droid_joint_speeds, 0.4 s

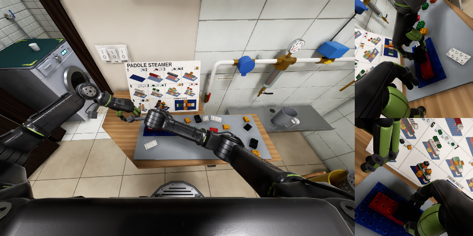R joints 44 -2 -68 92 5 -95 69, 453 100 62, 1 0 -100, 100 0 1, 25, tips 15 26 124, 24 66 126, 7 67 125, -10 43 56, -22 42 51. L joints 46 57 -49 96 95 -69 -51, 460 246 102, 1 1 -100, -23 97 0, 41, tips 15 -18 124, 24 -75 126, 6 -74 125, -10 -40 66, -21 -39 60. Torso joints 429. Base. Head 0 54. Camera 96 3 609, 59 0 -81, 0 -100 0

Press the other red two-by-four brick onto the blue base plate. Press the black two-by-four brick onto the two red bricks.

[0.02, 0.01, -0.03, 0.00, 0.01, -0.01, 0.05, 0.89, 0.000, 0.000, 0.000, 0.000, 0.000, 0.000, 0.000, 0.000, 0.000, 0.000, 0.000, 0.000, 0.000, 0.000, 0.000, 0.00, 0.00, 0.00, 0.00, 0.00, 0.00, 0.00, 0.57, 0.000, 0.000, 0.000, 0.000, 0.000, 0.000, 0.000, 0.000, 0.000, 0.000, 0.000, 0.000, 0.000, 0.000, 0.000, 0.000, 0.000, 0.000, 0.000, 0.00, 0.00]
